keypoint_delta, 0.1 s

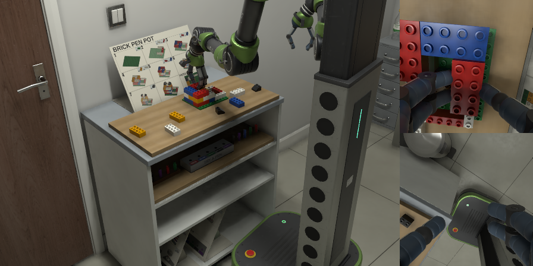R 420 726 1935, 0 100 0, 98 0 -20, 46, tips 0 -32 145, 12 31 147, -12 31 147. L -40 842 1823, 4 100 -7, -62 8 78, 25, tips 0 21 144, 12 -21 146, -12 -21 147. Base. Camera 930, -2 51 86, 100 3 0

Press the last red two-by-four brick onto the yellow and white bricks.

R500500501495501500504500498t500500500i500501500m500501500 L499507500510499487492501510t500472487i500526488m500528488 B500500500
